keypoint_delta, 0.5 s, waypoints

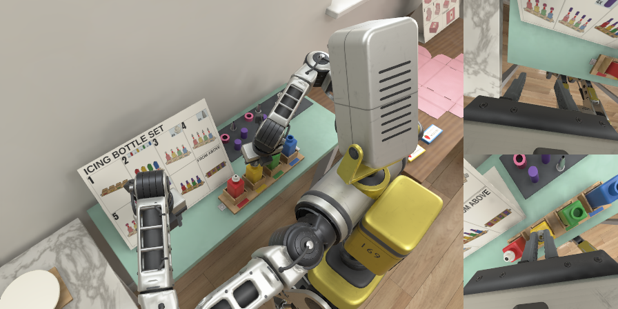R 77 815 607, -11 95 29, 93 0 37, 13. L -161 755 344, -1 100 0, 74 0 67, 57. Base. Camera 947, 0 79 61, 100 0 0

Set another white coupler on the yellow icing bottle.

R500502500481500492519500508 L500500500 B500500500
